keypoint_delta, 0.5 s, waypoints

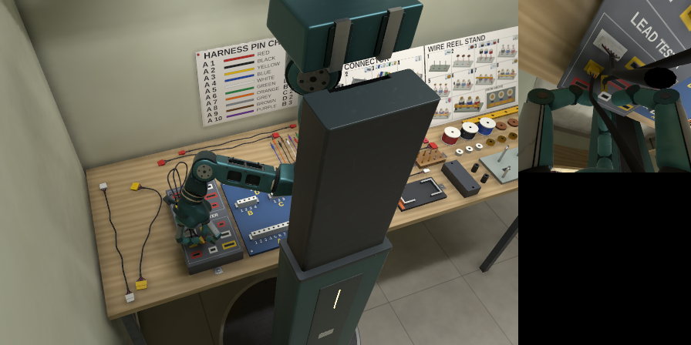R -134 1068 701, 21 97 -13, 88 -13 45, 22, tips 0 -19 136, 16 9 137, -17 10 136. Base. Camera 1924, 1 75 67, 100 -2 0

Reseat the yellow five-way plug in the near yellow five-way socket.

R492509505i500500499m500500500 B500500500
